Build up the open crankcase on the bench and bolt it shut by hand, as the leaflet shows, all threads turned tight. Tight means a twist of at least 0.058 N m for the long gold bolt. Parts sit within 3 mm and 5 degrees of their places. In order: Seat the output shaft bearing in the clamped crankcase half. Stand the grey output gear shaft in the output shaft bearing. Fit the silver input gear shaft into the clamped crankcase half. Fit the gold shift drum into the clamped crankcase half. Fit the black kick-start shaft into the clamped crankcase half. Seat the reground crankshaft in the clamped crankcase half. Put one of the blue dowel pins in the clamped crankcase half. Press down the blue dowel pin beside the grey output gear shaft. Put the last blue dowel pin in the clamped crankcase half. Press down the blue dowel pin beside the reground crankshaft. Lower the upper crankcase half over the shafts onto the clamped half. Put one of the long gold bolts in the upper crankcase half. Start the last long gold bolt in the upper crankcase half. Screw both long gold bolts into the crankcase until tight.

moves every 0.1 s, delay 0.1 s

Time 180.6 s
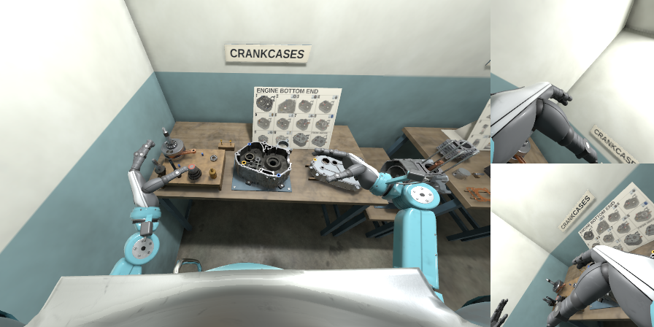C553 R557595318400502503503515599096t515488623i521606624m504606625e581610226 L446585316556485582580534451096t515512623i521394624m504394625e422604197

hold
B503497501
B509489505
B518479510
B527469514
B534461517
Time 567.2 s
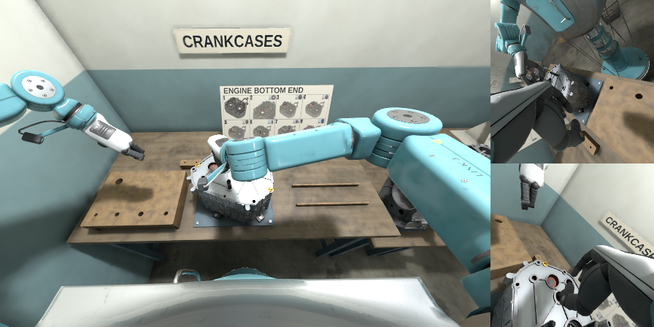C553 R480597321486597518457477587007t517531606i518563608m507543574e569553301 L415595326494596526406486531008t517469607i518436608m506456574e371537259

R518497492502482496500
R518497493502481496500
R518498493502481496500
R518499493502482495500e526482493
R519501493501482495500
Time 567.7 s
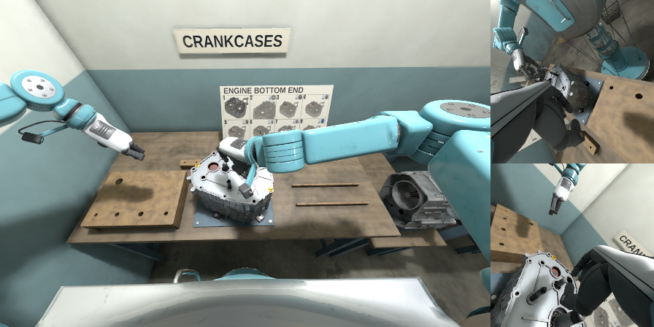C553 R490595317487598518428478566007t517531606i518563608m507543574e586548298 L415595326494596526406486531008t517469607i518436608m506456574e371537259

R519501494501482496500
R519502494501482496500
R519503494501482495500
R519504494500482495500
R520506495499482495500
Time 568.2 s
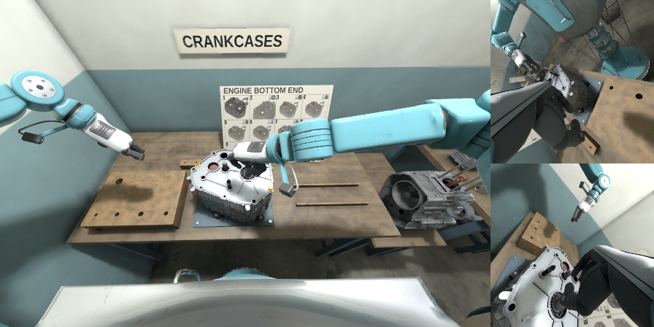C553 R500596313490598516409484539007t517531606i518563608m507543574e598539293 L415595326494596526406486531008t517469607i518436608m506456574e371537259

R520507495498482494500
R521508496497482494500e504472495
R521509497496482494500
R521511498495483495500
R521516497494484495500
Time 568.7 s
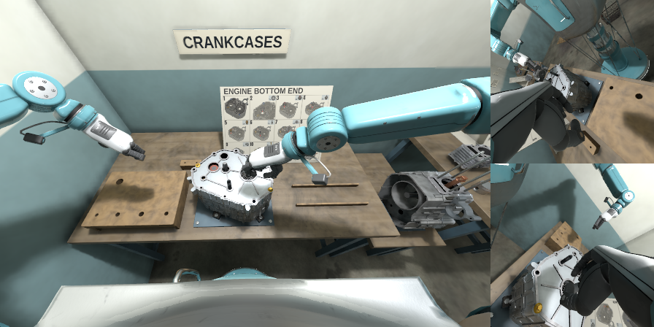C553 R510601311494599510401493511007t517531606i518563608m507543574e602528290 L415596326494596526406486531008t517469607i518436608m506456574e371537259

R520519497494486496500
R515521498495491497500
R509523499497495498500
R504524499
R502521499499500499500
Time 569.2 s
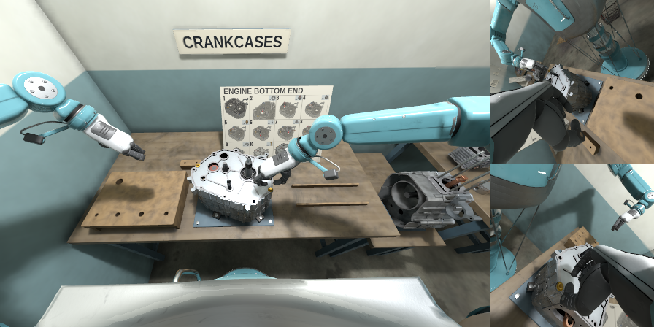C553 R519612310499600500400499491007t517531606i518563608m507543574e604536289 L415596326494596526406486531008t517469607i518436608m506456574e371537259

R501516499e496505503
R500511500
hold
R500502500
hold
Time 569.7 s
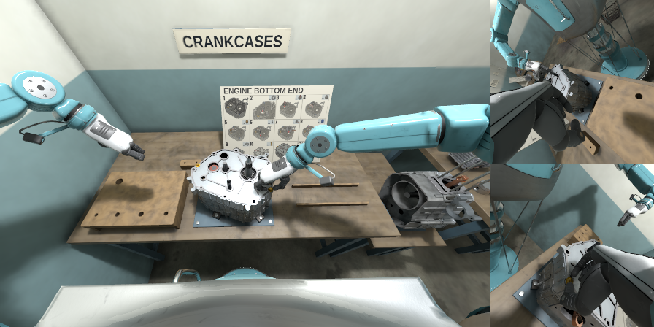C553 R519618309500600500400500491007t517531606i518563608m507543574e602539290 L415595326494596526406486531008t517469607i518436608m506456574e371537259

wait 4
Rt500504500i500495499
Rt500505500
Ri500495500
Rt500501499i500498499
Rt502513493i503487492m500500498
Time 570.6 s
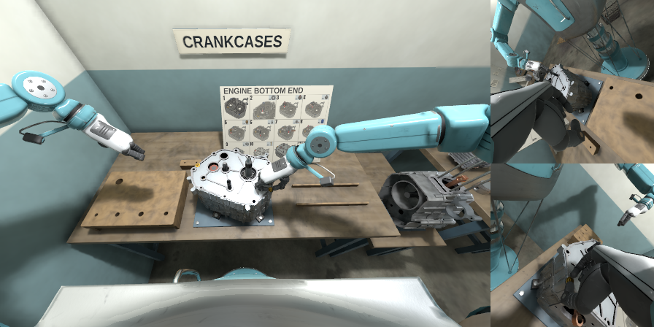C553 R519618309500600500400500491004t517533607i518560608m507543574e602539290 L415595326494596526406486531008t517469607i518436608m506456574e371537259

Rt503523485i505478484m500500497
Rt503526482i505476481m500500497
Rt502527480i505475479m500500497
R499500498500503500500m500500497
R499500499500514500500m500500497
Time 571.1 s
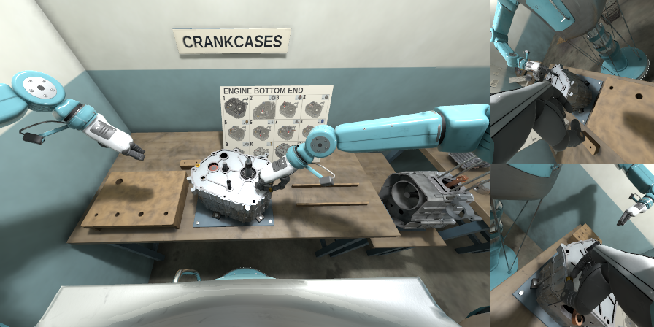C553 R520618310500600500400500492002t519534607i518558608m507543570e602539290 L415595326494596526406486531008t517469607i518436608m506456574e371537259

R500501499500523500500m500500497e501487499
R500501498500526500500e509500494
R500501499500527500500i506477481m500500497e515521489
R500501499500529500500
R500501500500531501500
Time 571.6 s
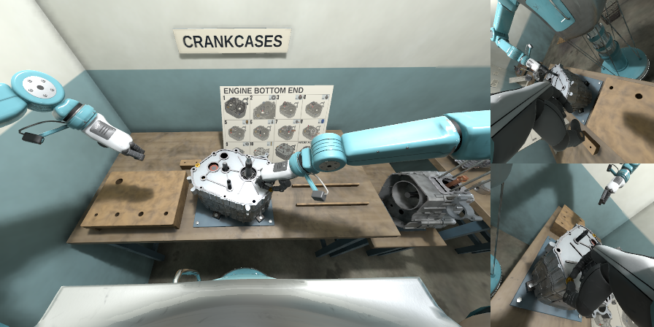C553 R520618309501600500406501533000t515535607i519557607m507543565e606538287 L415595326494596526406486531008t517469607i518436608m506456574e371537259

R500501501500524501500t507526479i506477481m500501498
hold
R499501500
Rt508527478m500501499
hold
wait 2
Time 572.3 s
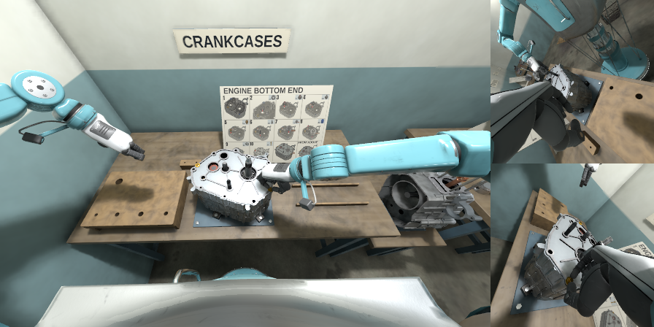C553 R520618309500600500418500557001t514535607i518557607m507545563e608547284 L415595326494596526406486531008t517469607i518436608m506456574e371537259

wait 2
Rt509527479i506478483 Lt500501500i499498500
Rt504514492i502488493 Lt500508500i499493500
Rt500499500i500499500 Lt499511500i498489500
Ri498501500 Li499491500
Rt500498500i496503500
Rt500497500i498503500 Li500499500
Rt500496500i499504500
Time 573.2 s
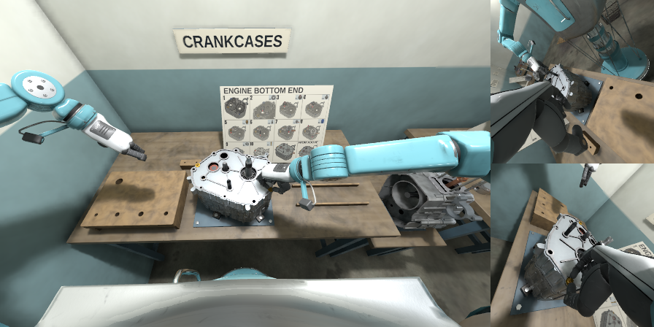C553 R520618309500600500418500557003t513533607i519558608m507545563e609547284 L415595326494596526406486531024t516480607i516425608m506456574e371537259

Rt501492500i499509500m500499505
Rt501489499i498513500m500498507
Rt502489500i499512500m500499508
Rt502494500m499500506
Rm499500505
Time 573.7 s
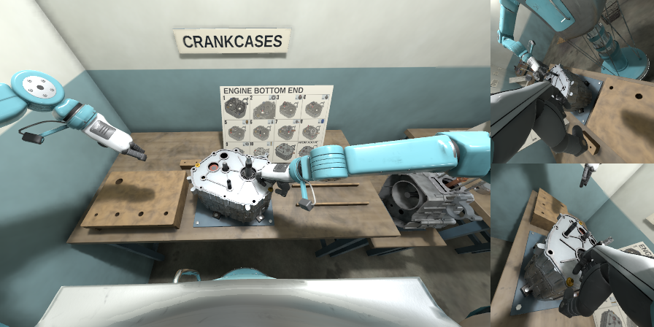C553 R520618309500600500418500557021t515521607i517571608m507543569e608547284 L415595326494596526406486531024t516480607i516426608m506456574e371537259

hold
R500495500
R500487500
R502479500
R504475500501501500500
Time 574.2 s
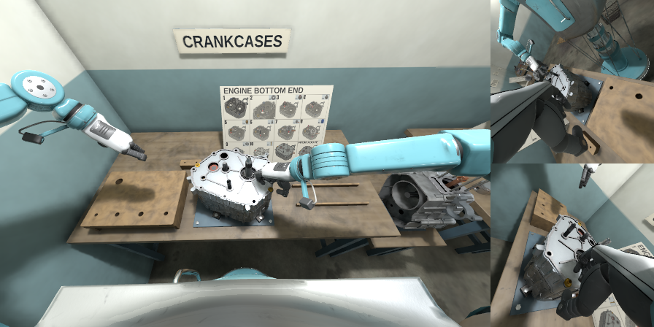C553 R520615309500600500418500557024t516519607i517574608m506543574e609545284 L415595326494596526406486531024t516480607i516426608m506456574e371537259

R510473501503502501500
R518472501505503501500
R529470501508504502500
R538469501510505502500
R541470501511506502500
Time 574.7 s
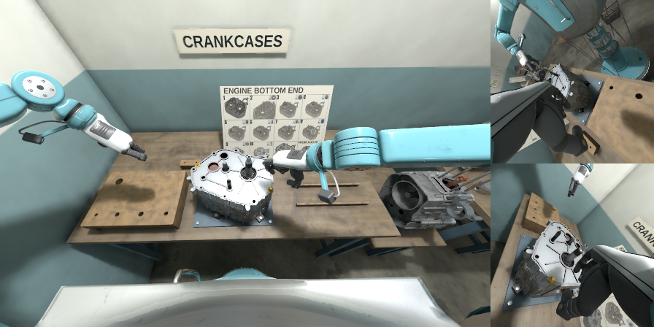C553 R525602310499600506420495559024t516519607i517574608m506543574e618539276 L415595326494596526406486531024t516480607i516426608m506456574e371537259

R539471501510506502500
R531477502508505502500
R521485502505503501500
R511492502503502501500
R505497501
